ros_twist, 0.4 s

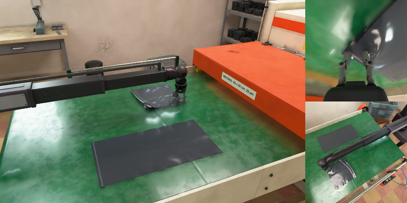R 1156 2 836, 12 9 -99, -72 70 -2, 25. Camera 567 -1059 1530, 31 81 -51, 93 -36 0

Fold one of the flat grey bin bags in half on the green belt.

twist: {linear: {x: 0.022, y: -0.019, z: -0.001}, angular: {x: 0.00, y: 0.01, z: 0.00}}
gripper: {position: 0.035}
